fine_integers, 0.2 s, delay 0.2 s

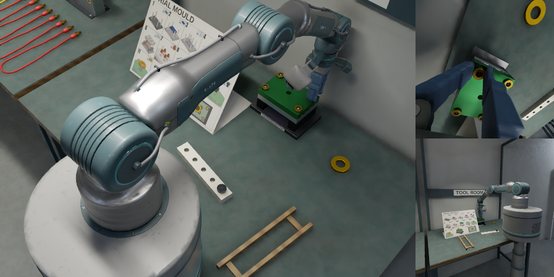R 747 24 114, -12 -3 -99, -97 -20 12, 23. Base. Camera -178 -449 1156, 43 44 -79, 71 -70 0
74686,2430,11398,23557,-19257,-1095,2276,0,0,0

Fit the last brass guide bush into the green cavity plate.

74742,2738,11398,20841,-22352,-1326,1519,1,0,3
